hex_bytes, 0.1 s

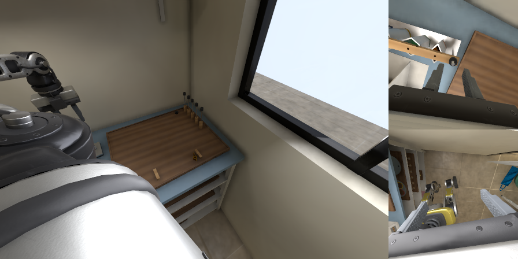R 292 133 -69, 0 100 0, 73 0 -68, 110. L -465 345 414, 0 100 0, 78 0 62, 40. Base. Head 43 44. Camera 539, 0 69 72, 100 0 0

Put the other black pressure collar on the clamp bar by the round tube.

8008008008008008000008018027DF7FF8017A2A3A800800800800800
